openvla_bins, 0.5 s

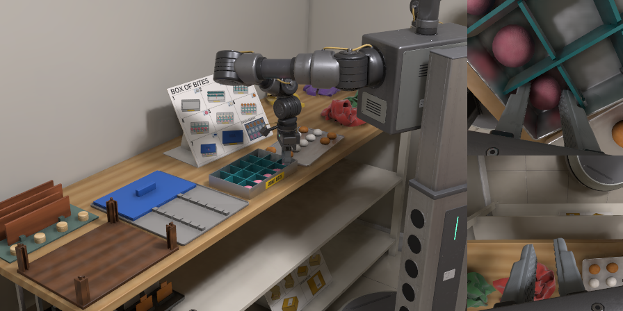R 683 -349 2441, 0 91 41, -42 37 -83, 20. L 184 27 2305, 1 92 40, -13 -40 91, 32. Camera 991, -1 -91 -41

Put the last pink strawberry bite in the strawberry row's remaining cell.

128 128 128 128 128 128 46 128 129 128 128 128 128 86
